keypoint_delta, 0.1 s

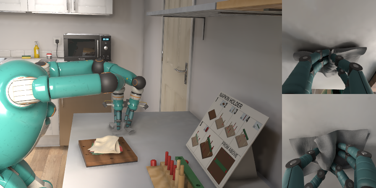R -108 542 1628, 1 100 0, -11 0 99, 47, tips 0 -33 146, 12 31 146, -12 31 146. L -57 535 1634, -24 97 -2, 12 0 -99, 0, tips 0 11 145, 12 -6 145, -12 -4 147. Base. Camera 559, 1 22 98, 100 -3 0

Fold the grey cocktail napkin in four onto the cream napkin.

R500501500499500509501500490t500505500i500495500m500495500 L500500500t500487494i500509496m500511495 B500500500
